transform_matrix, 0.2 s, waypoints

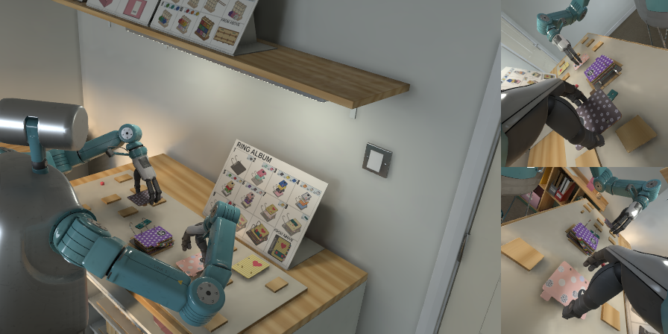R 475 -184 52, 0 2 -100, 7 100 2, 88, tips 15 -5 125, 21 99 125, 4 98 125. L 523 153 89, 0 -1 -100, -3 100 -1, 73, tips 15 -2 124, 21 -90 125, 4 -90 125. Base. Camera -363 -1175 1005, 65 62 -44, 71 -70 8
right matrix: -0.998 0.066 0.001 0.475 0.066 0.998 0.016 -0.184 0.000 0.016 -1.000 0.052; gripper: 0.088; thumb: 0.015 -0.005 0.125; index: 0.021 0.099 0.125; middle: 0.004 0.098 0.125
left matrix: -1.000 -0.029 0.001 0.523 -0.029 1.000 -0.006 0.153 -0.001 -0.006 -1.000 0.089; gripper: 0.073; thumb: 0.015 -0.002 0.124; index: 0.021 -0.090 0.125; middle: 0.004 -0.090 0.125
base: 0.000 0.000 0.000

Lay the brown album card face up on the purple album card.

right matrix: -0.998 0.062 -0.001 0.475 0.062 0.998 0.006 -0.184 0.002 0.006 -1.000 0.052
left matrix: -0.999 -0.050 0.003 0.479 -0.050 0.999 -0.006 0.065 -0.002 -0.006 -1.000 0.088; gripper: 0.059; thumb: 0.015 -0.006 0.125; index: 0.021 -0.089 0.125
